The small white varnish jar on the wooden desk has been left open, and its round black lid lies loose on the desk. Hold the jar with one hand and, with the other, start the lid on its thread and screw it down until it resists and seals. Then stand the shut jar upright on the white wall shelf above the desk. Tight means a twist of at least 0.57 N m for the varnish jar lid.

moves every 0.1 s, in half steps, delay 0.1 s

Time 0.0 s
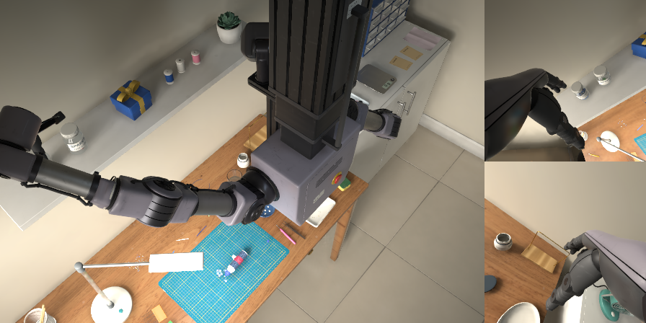C554 R527874582500600500427500568096t515488623i526605624m505606625r484606622l460602603e619837533 L369711413500600500573500432096t515512623i526395624m505394625r484394622l460398603e442716382

hold
Lm500502500
Lm500519499r501511501l500502501
Lm500544485r504542494l505524507
Li500501500m500554462r505562467l511553495
Lm500539457r503549448l512559467
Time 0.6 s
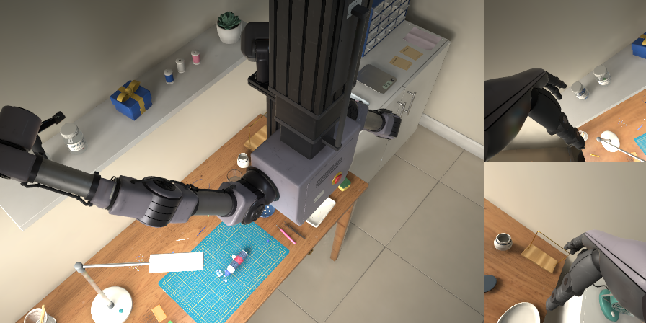C554 R527874582500600500427500568096t515488623i526605624m505606625r484606622l460602603e619837533 L369711413500600500573500432079t515512623i526395625m505440608r488440612l467427609e442716382

Lm500516470r501520459l507536454
Li500499500m500504488r500503481l501509467
Lm500501494r500501493l499498486
Lm500500496r500500495l500499494
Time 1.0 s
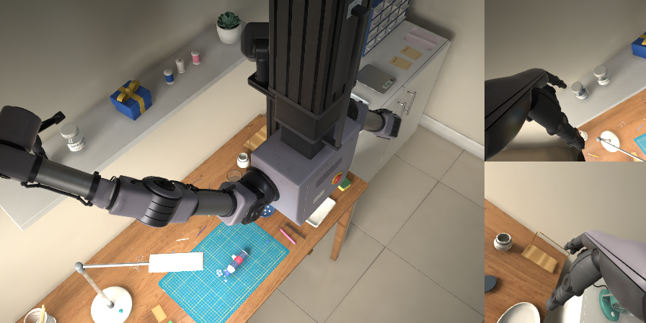C554 R527874582500600500427500568096t515488623i526605624m505606625r484606622l460602603e619837533 L369711413500600500573500432072t515512623i526395624m505456577r489460570l473462563e442716382

hold
Rr501490501l500498501
Rr504458494l505476507 Lr500500499
Rr505437467l511447495
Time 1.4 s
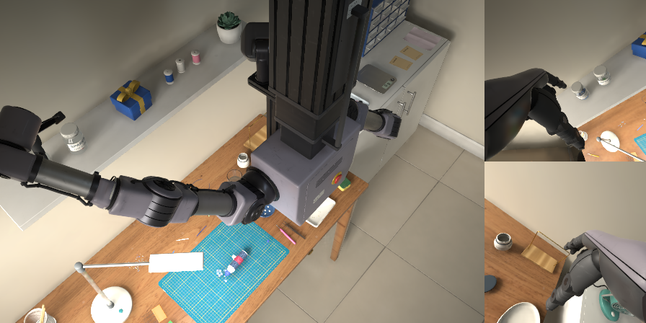C554 R527874582500600500427500568096t515488623i526605624m505606625r486588622l462595607e619837533 L369711413500600500573500432072t515512623i526395625m505456575r489460566l473462560e442716382

Rr503451447l512441467
Rr501480455l507464454
Rr500498478l501491467
Rr500500493l499502486
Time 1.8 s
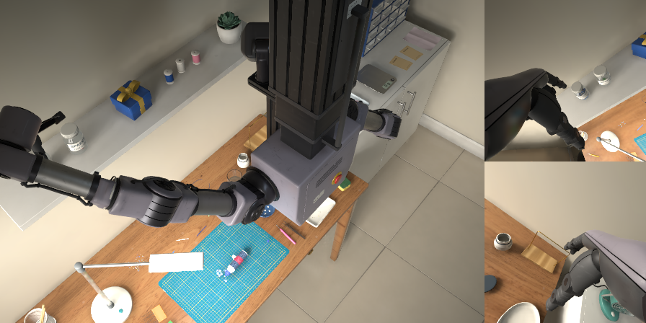C554 R527874582500600500427500568096t515488623i526605624m505606625r489540568l473537566e619837533 L369711413500600500573500432072t515512623i526395625m505456575r489460566l473462560e442716382

Rl500501494
B498497498
B493490494
B485480488
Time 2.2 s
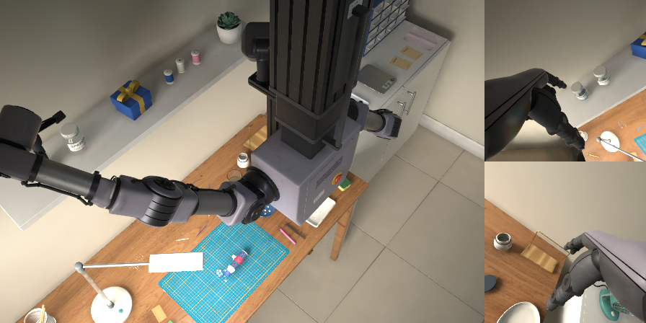C554 R529874583500600500427500569096t515488623i526605624m505606625r489540566l473538560e622837533 L370711414500600500573500431072t515512623i526395625m505456575r489460566l473462560e444716383

B478471482
B471462477
B466456474
B462451470
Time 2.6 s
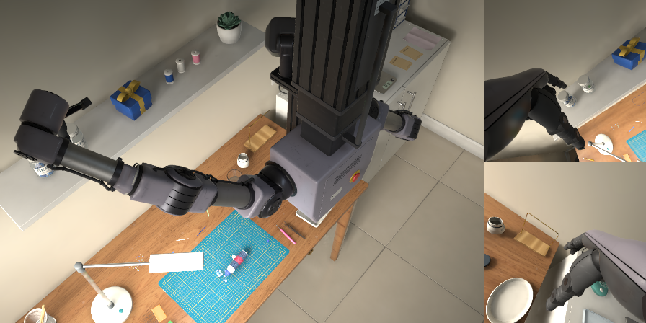C554 R556874586500600500432500573096t515488623i526605624m505606625r489540566l473538560e645837530 L387711428500600500568500427072t515512623i526395625m505456575r489460566l473462560e458716392

B461448468
B461448468
B461449469
B463453471
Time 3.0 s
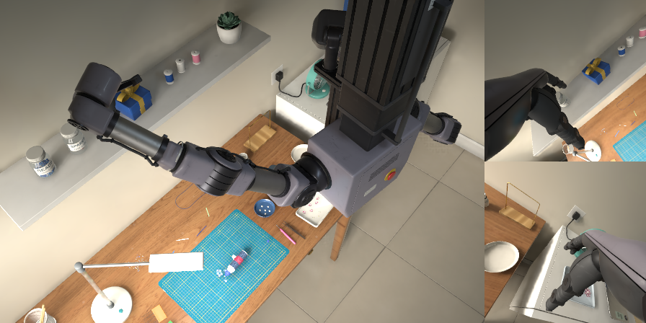C554 R597874588500600500439500579096t515488623i526605624m505606625r489540566l473538560e679837524 L413712446500600500561500421072t515512623i526395625m505456575r489460566l473462560e480716404

B466457473
B472464478
B479471483
B486481488
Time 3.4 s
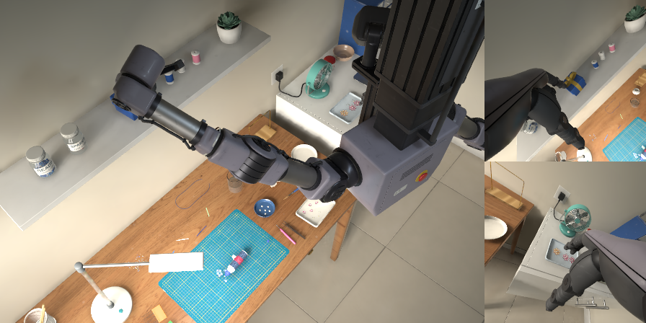C554 R626874586500600500444500583096t515488623i526605624m505606625r489540566l473538560e704837517 L433712457500600500556500417072t515512623i526395625m505456575r489460566l473462560e497716411

B493491494
hold
hold
hold
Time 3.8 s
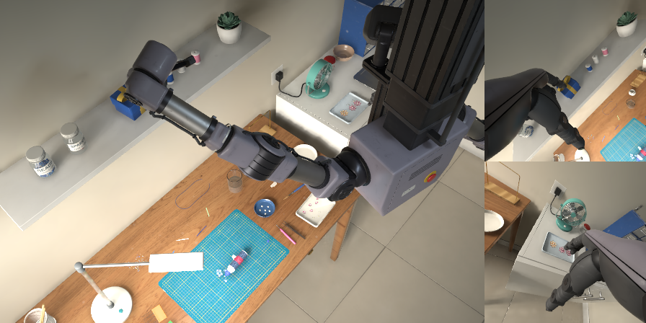C554 R629874585500600500445500584096t515488623i526605624m505606625r489540566l473538560e708837515 L436711459500600500555500416072t515512623i526395625m505456575r489460566l473462560e499716411

hold
hold
R497508516500506506500t500501500i500499500m500499500 L509526529501520497500t500499500i500501500
R492518534499512511500t500504501i500496501m500496500 L520552557504540494500t500496501i500504501
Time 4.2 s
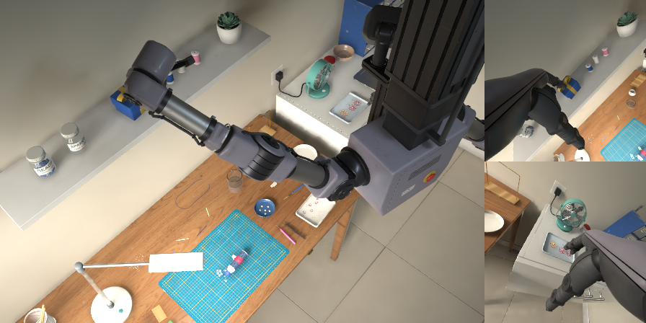C554 R629874586498600500447499585096t515488623i526605625m505606625r489540566l473538560e707838515 L436713461501600500550500414071t515512623i526395625m505456575r489460566l473462560e499716411

R490522547499514515500t500507501i499493501m500493500 L529570572508552491500t500493501i499507501
R487524552498516520500t500509501i499491501m500490500 L534572575511556488500t500491501i499509501
R487528559499518523500i499490500m500489500 L541580577517558486500t500490500i499510500
R482530562498520526500t500505500i500496500m500495500 L547584575523558486500t500490500i499510500
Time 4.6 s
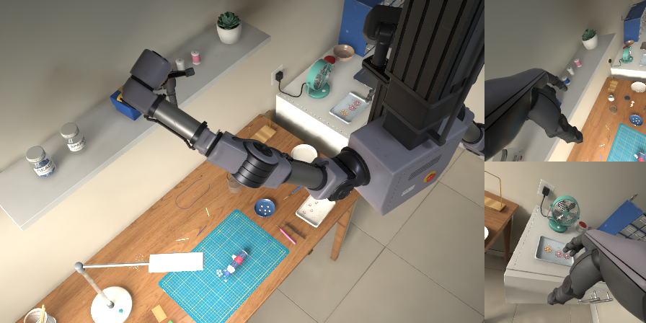C554 R626880598485599499457494590082t515498624i525594626m505595625r489540566l473538560e700844516 L444728477509599506513504401055t515501624i525406626m505456575r489460566l473462560e494722409

R480532563496522527500t500505500i500497500m500495500 L553586573531556484500t500490500i499510500
R479532566496524528500i500499500m500498500 L559586572534554481500t500494500i500504500
R476534562496522528500t500514501i499493500m500492500r500501498l500500498 L563584566541548478500t500499500i500499500
R473534559496522528500t500502500i500499500m500499500r500501500l500500499 L566584563550544478500t500491500i499507500m500500499r500500499l500500499
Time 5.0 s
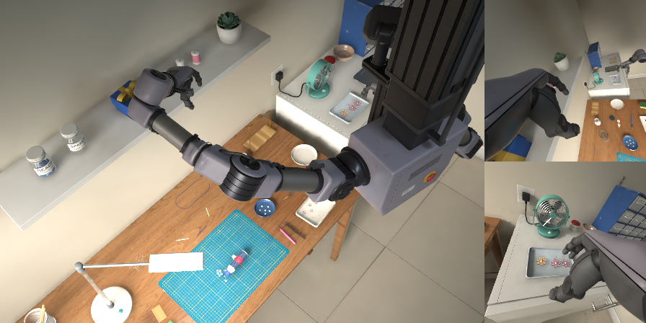C554 R621886611465594499474491596070t515505625i524590626m505589625r489540565l473538559e689851519 L457746492527594522477528407043t515493624i524414626m505456575r489460566l473462560e487733405

R471530553498520526500r500500501l500500501 L569580560555534476500t500499500i500501500r500499500l500500499
R470528550498518526500l500500501 L571578559560526472500t500497500i500503500r500500501
R470524545497518524500 L570574555564516471500t500502500i500499500r500500501l500500501
R472520538497516522500t500499500 L563570553567502472500
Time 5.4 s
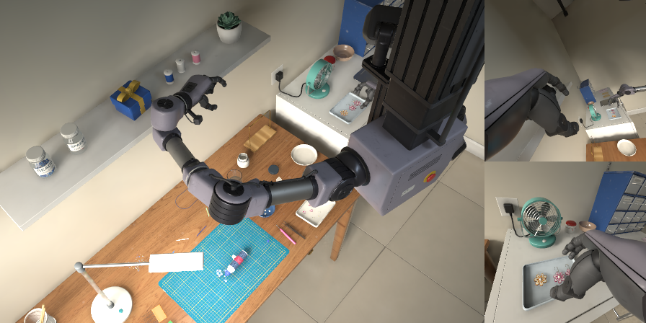C554 R614892622448585503489490599071t515504624i524590626m505590625r489540566l473538560e677856522 L472761506549571550469568434038t515489624i524417626m505456574r489460566l473462559e479755399

R472520532498514520500 L551566549563486474500
R473518527497512518500 L541564544555474476500m500500501
R476514524499510515500 L525562540545464482500
R479512521498508513500 L513568540533456485500e528680497
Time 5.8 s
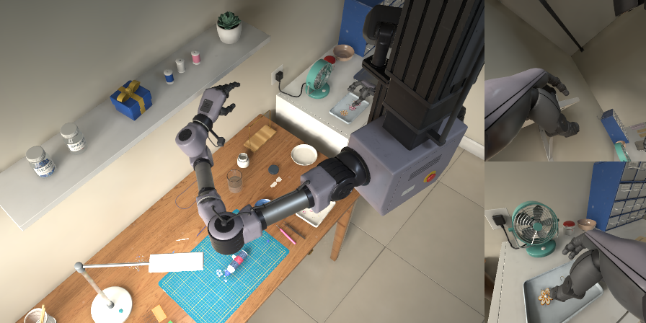C554 R607896628437578506499492600072t515503624i524590626m505590625r489540566l473538560e669858525 L481773516547537580490593464039t515491624i524417626m505456574r489460566l473462560e477790395

R488506510 L499572536520454491500e553686515
R494502502 L489576533510452497500e572700540
L482584535500450500500
L476596537490450501500
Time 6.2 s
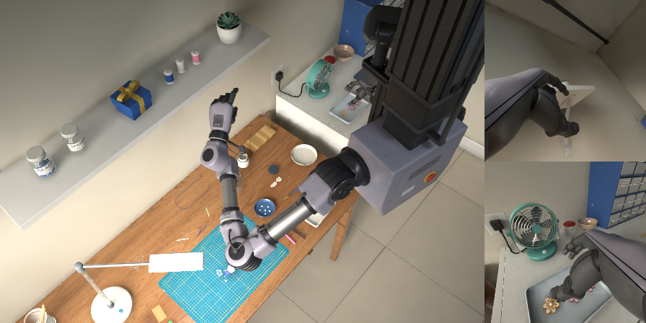C554 R606896630435576506501492600072t515503624i524590626m505590625r489540566l473538560e666858526 L478789524518527595505596471039t515491624i524417626m505456575r489460566l473462560e491829402

L475604533480456504500
R500500500 L476604529475464506500
L479602526471472507500
L486594523471480507500
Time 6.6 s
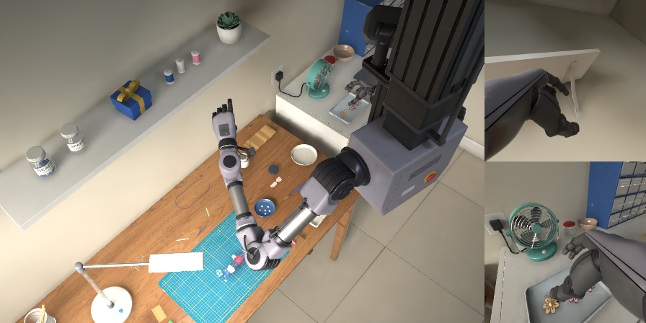C554 R606896630435576506501492600072t515503624i524590626m505590625r489540566l473538560e666858526 L472811531490542590512591459039t515491624i524417626m505456575r489460566l473462560e501843407

L490592522469486508500
L495596523466490507500
L497604524462492506500
L503608524458498507500
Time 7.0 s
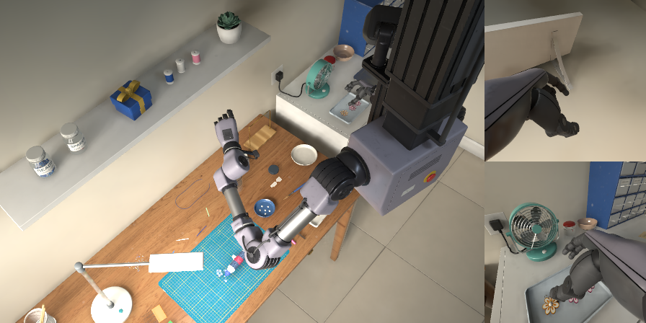C554 R606896630435576506501492600072t515503624i524590626m505590625r489540566l473538560e667858526 L471832536479560577512580441039t515491624i524417626m505456575r489460566l473462560e500842409

L510614526456502506500
L522616529456510506500
L531618530454516506500
L541612531456522506500
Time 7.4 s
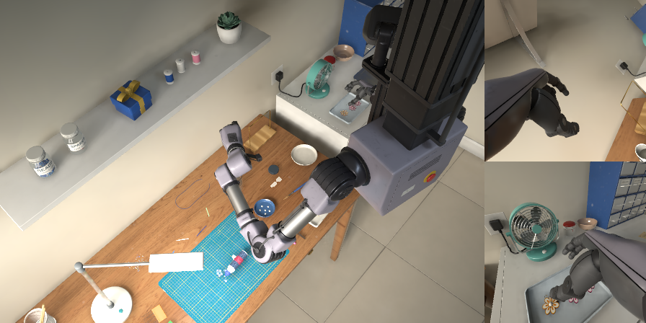C554 R606896630435576506501492600072t515503624i524590626m505590625r489540566l473538560e666858526 L475858541480580556505558419039t515491624i524417626m505456575r489460566l473462560e508852421

L548604531458526505500
L556602530459532505500
L564598530459540503500
L572596529461548502500
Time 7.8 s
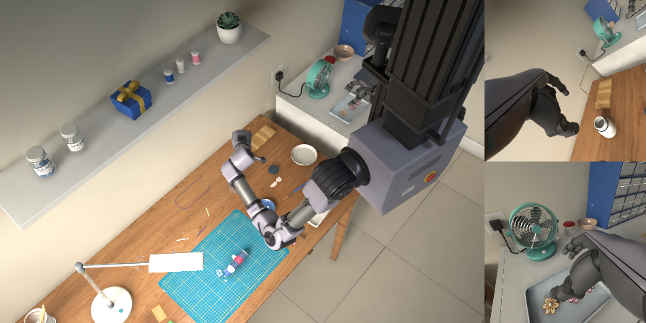C554 R606896630435576506501492600072t515503624i524590626m505590625r489540566l473538560e666858526 L487881547487593533483531407039t515491624i524417626m505456575r489460566l473462560e517858437

L577590530463554501500
L579582525465558501500
L576570520470558499500
L562558512476554497500
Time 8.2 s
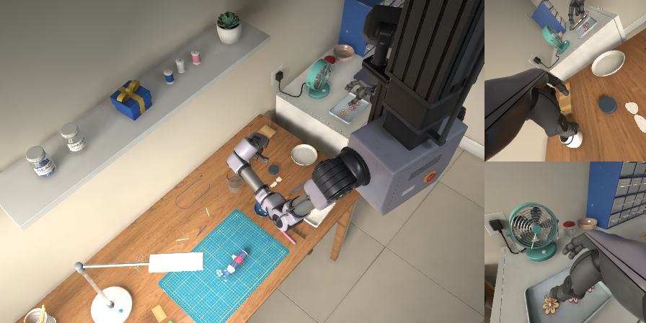C554 R606896630435576507501492600072t515503624i524590626m505590625r489540566l473538560e666858526 L504899552495599513445508417039t515491624i524417626m505456575r489460566l473462560e524858456

L550552505478550497500
L536546501484540497500
L527542498489532497500
L513530496493518498500
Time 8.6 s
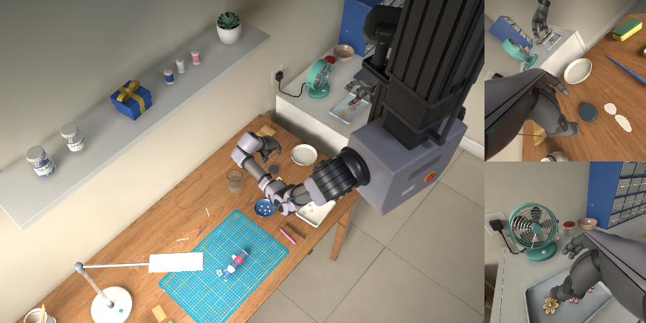C554 R606896630435576506501492600072t515503624i524590626m505590625r489540566l473538560e667858526 L513909552500600501422500437039t515491624i524417626m505456575r489460566l473462560e525855468

hold
hold
L500498500500500500500
L500500500
L501516497
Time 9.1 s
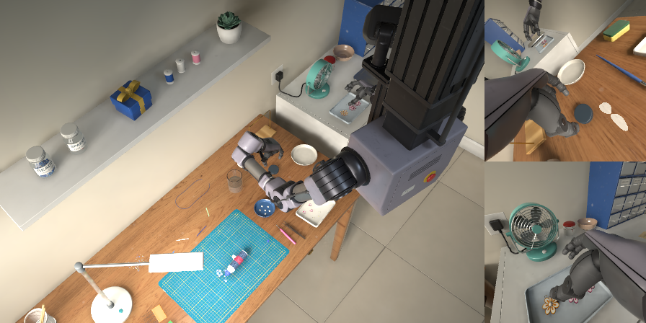C554 R606896630435576506501492600072t515503624i524590626m505590625r489540566l473538560e667858526 L513911551500600500420500439039t515491624i524417626m505456575r489460566l473462560e525854469

L504536494
L508546491
L506546494
L501538497
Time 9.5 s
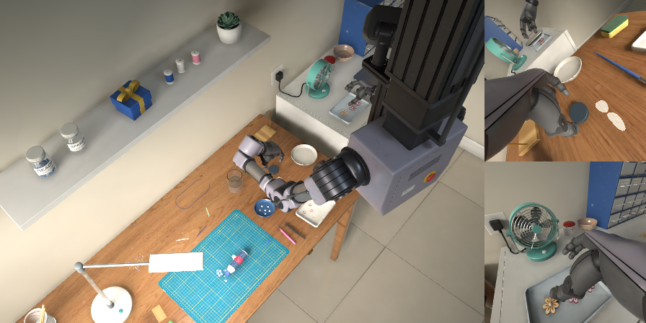C554 R606896630435576506501492600072t515503624i524590626m505590625r489540566l473538560e667858526 L514918550500600500420500439039t515491624i524417626m505456575r489460566l473462560e525854469

L500530500
L500518500
hold
hold
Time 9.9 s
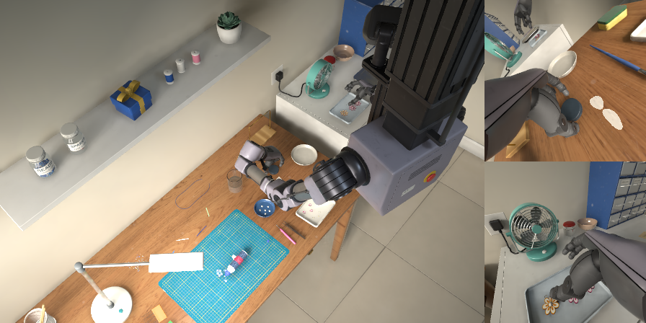C554 R606896630435576506501492600072t515503624i524590626m505590625r489540566l473538560e667858526 L515924550500600500420500439039t515491624i524417626m505456575r489460566l473462560e525854470

hold
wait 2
L498500501
hold
hold
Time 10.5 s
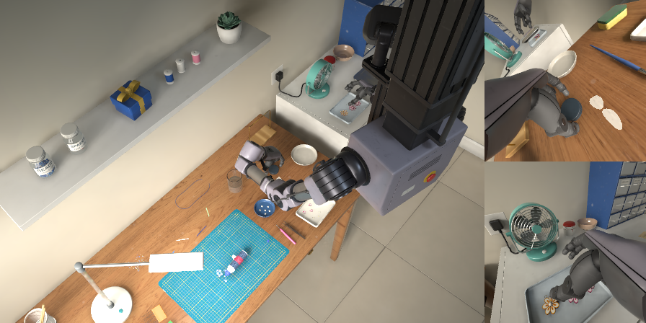C554 R606896630435576506501492600072t515503624i524590626m505590625r489540566l473538560e667858526 L514924550500600500420500439039t515491624i524417626m505456575r489460566l473462560e525854470

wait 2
L500504500
L499506503
L499508503
L501510502
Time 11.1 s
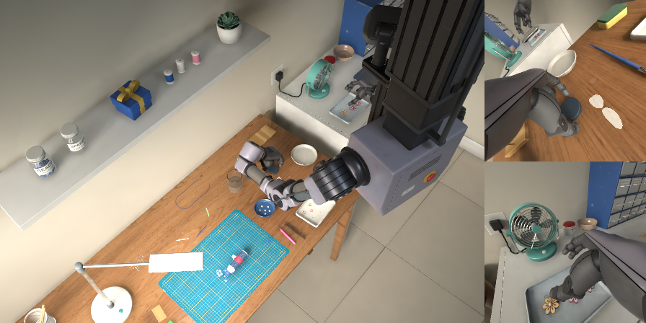C554 R606896630435576506501492600072t515503624i524590626m505590625r489540566l473538560e667858526 L514925550500600500420500439039t515491624i524417626m505456575r489460566l473462560e524853471

L500512500
L500510500
L500500500
L499500498i500499500
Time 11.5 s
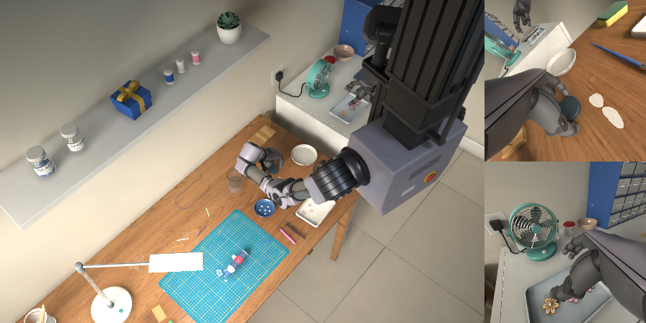C554 R606896630435576506501492600072t515503624i524590626m505590625r489540566l473538560e667858526 L514926550501600500420500439039t516491624i524417626m505456575r489460566l473462560e524853471

hold
hold
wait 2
L501500502
L503500503t500496500i500504500
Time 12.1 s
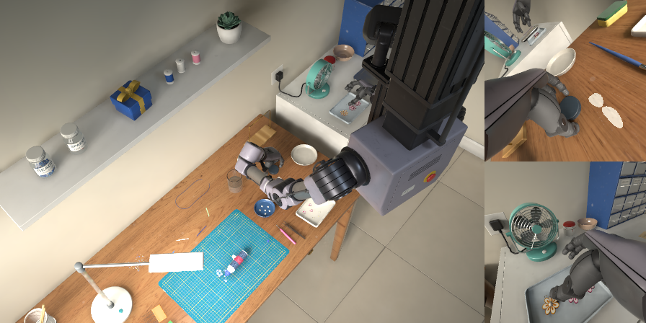C554 R606896630435576506501492600072t515503624i524590626m505590625r489540566l473538560e667858526 L514926550500600500420500439039t515491624i524416626m505456575r489460566l473462560e524853471

L503498503501502502500
Lt500496500i500505500
Lt500497500i500505500
Li500505500
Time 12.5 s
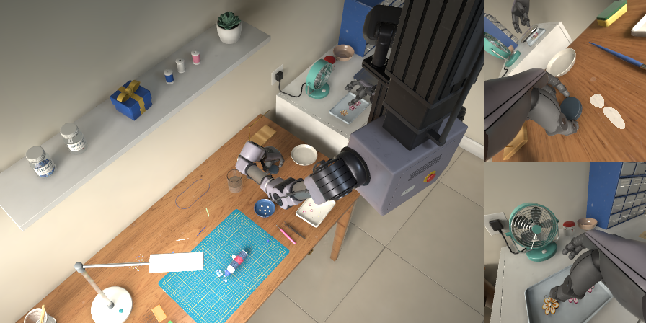C554 R606896630435576506501492600072t515503624i524590626m505590625r489540566l473538560e667858526 L514926551499600500420500440032t515486624i523422626m505456575r489460566l473462560e524853471

Lt500497500i500505500
Lt499497500i499506500
R498500501499502504500 Lt499496500i499506500
R496500501497506511500 L500498500t500496500i499504499m500500499r500500499l500500499
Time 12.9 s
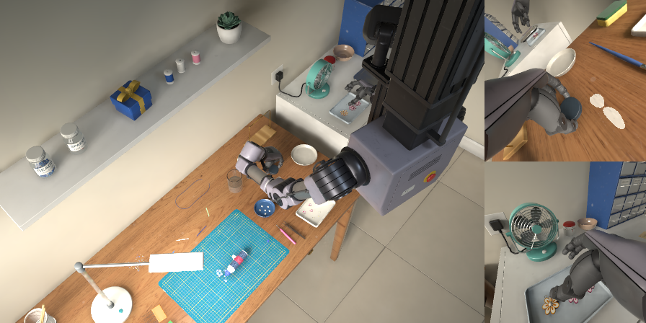C554 R606896630434575507501492600072t515503624i524590626m505590625r489540566l473538560e667858526 L514926551499600500420500440028t514485625i523427626m505456575r489460566l473462560e524853471

R494500502497510516500 L499482503t501491499i499508498m500500497r500500497l500500497
R494498502495510516500 L497462505499498498500t502486498i499512497
R495498504495510518500 L499440509m500500497r500500497l500500497
R495498504495510518500 L499428511500498500500t502485498i499514497m500500497r500500497l500500498
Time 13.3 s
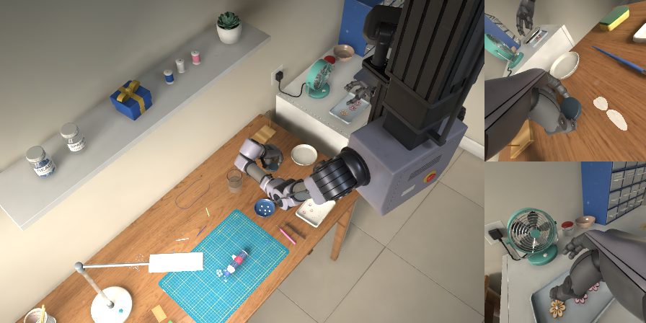C554 R604896631426567509509496600072t515503624i524590626m505590625r489540566l473538560e666859525 L514918552500600500421500439027t514484624i523427626m505456571r489460563l473462557e525854470

R497498503497510518500 L500428519498494501500m500500497r500500497l500500498
R496498501497510516500 L498432528498490501500m500500497r500500497l500500498
L499444536500488500500
L499462536500488500500t503486498m500500497r500499497l500499498
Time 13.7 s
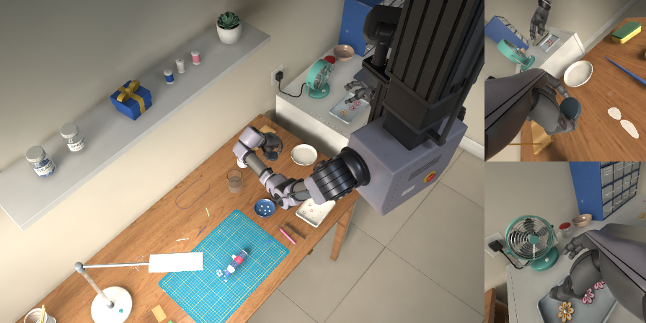C554 R603895631420559512515500599072t515503624i524590626m505590625r489540566l473538560e666859524 L514904557499600500424499434026t514483624i523428626m505456568r489460560l473462554e525853472

L500478525500492500500
Lm500500497r500499498l500499498
R500500500
Lm500499498r500499499l500499498
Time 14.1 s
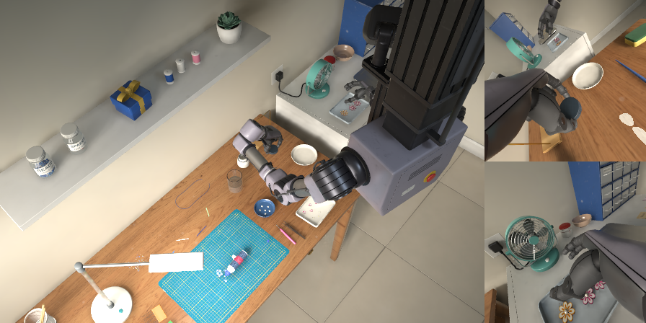C554 R603895631420559512515500599072t515503624i524590626m505590625r489540566l473538560e666859524 L514901560499600500427499432027t515484624i523428626m505456564r488459557l473461552e525852474

hold
hold
B499503503
B496511510
B491523521
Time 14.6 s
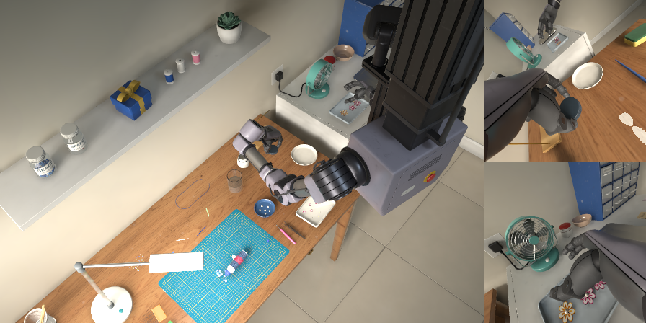C554 R602895631420559512515500599072t515503624i524590626m505590625r489540566l473538560e664859523 L513901559499600500427500431027t515484624i523428626m505455563r488458556l472460551e524852472

B486535531
B481545541
B478553548
B476557551
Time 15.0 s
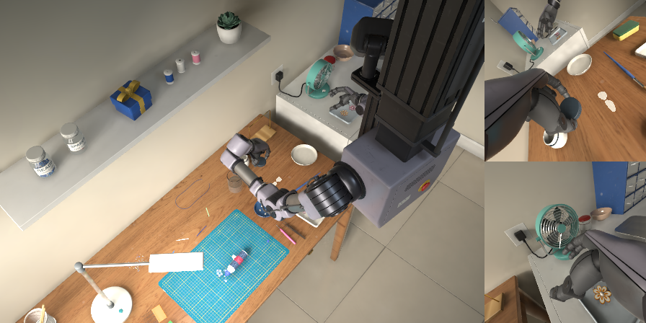C554 R575895615420559504504500600072t515503624i524590626m505590625r489540566l473538560e645859513 L494901535499600500435499424027t515484624i523428626m505455563r488458556l472460551e512852446

B475559553
B475558553
B476555551
B479550546
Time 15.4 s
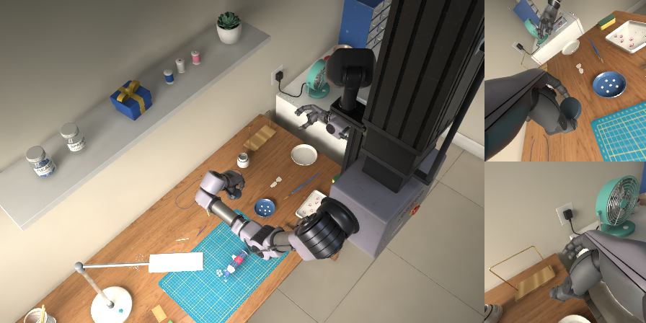C554 R536895585420559491489500599072t515503624i524590626m505590625r489540566l473538560e622859496 L469901494500600500447499415027t515484624i523428626m505455563r488458556l472460551e501852409

B483542539
B488530528
B492518517
B497507507
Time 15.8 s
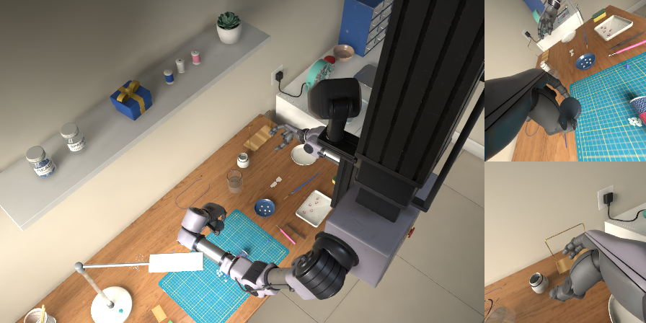C554 R513895562421559483479500598072t515503624i524590626m505590625r489540566l473538560e610859485 L456901464500600500456499410027t515484624i523428626m505455563r488458556l472460551e497852387

hold
hold
hold
Lt504485498m500500499r500499499l500499500
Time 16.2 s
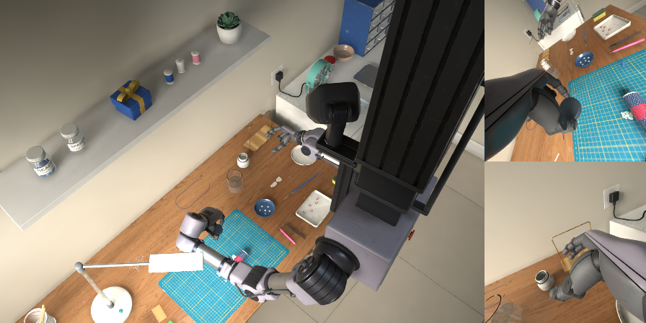C554 R513895562421559483478500598072t515503624i524590626m505590625r489540566l473538560e610859485 L456901464500600500457500410027t515484624i523428626m505455563r488458556l472460551e497852387

hold
hold
R500502500 L500502500
R500512500e500512500 L500512500t501486498e500512500
